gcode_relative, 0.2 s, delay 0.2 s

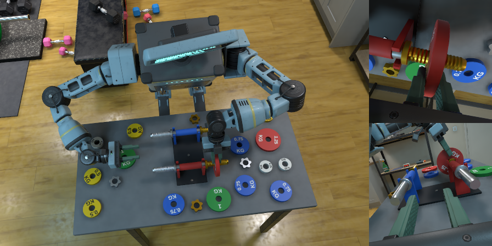R 405 -238 906, 0 100 0, 100 0 -1, 40. L 494 104 925, 39 0 -92, 0 100 1, 16. Base. Camera 983 -60 2151, -49 3 -87, 12 99 -2

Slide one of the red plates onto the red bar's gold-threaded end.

T2 G91 G1 X0.2 Y-6.2 Z-0.3 A0.0 B0.0 C0.0 S0.4
